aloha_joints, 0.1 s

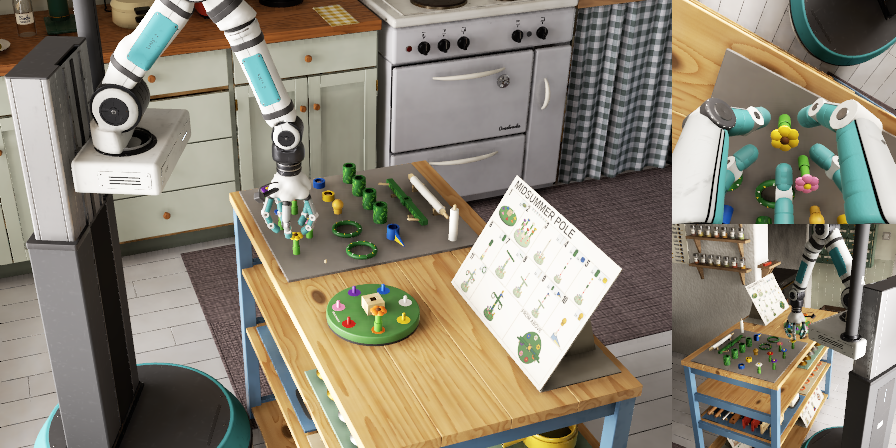R joints -3 28 131 1 21 -85, 440 21 895, 0 0 -100, 4 100 0, 53, tips 0 -34 147, 33 -11 147, 20 28 147, -20 28 146, -33 -11 146. Torso joints 752. Base. Camera 740 -1981 2073, -8 86 -50, 100 9 -1
[-0.052, 0.493, 2.288, 0.009, 0.360, -1.488, 0.33, 0.000, -0.034, 0.147, 0.033, -0.011, 0.147, 0.020, 0.028, 0.147, -0.020, 0.028, 0.146, -0.033, -0.011, 0.146, 0.752, 0.000, 0.000, 0.000]

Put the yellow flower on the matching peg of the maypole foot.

[-0.081, 0.559, 2.253, 0.006, 0.330, -1.448, 0.25, 0.000, -0.025, 0.147, 0.025, -0.008, 0.147, 0.015, 0.021, 0.147, -0.015, 0.022, 0.146, -0.026, -0.009, 0.146, 0.752, 0.000, 0.000, 0.000]
